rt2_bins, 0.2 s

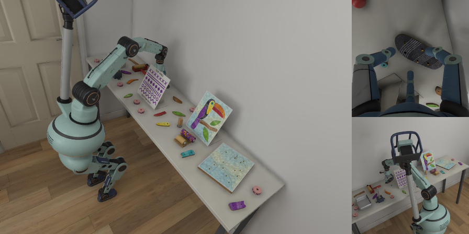R 582 160 43, 0 -1 -100, 46 -89 1, 72, tips 0 -44 146, 38 22 147, -38 22 147. Base. Camera -370 -1113 981, 54 56 -63, 79 -60 15

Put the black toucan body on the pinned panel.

0 128 128 128 128 130 128 126 128 128 128 128 128 128 128 128 128 128 128 128
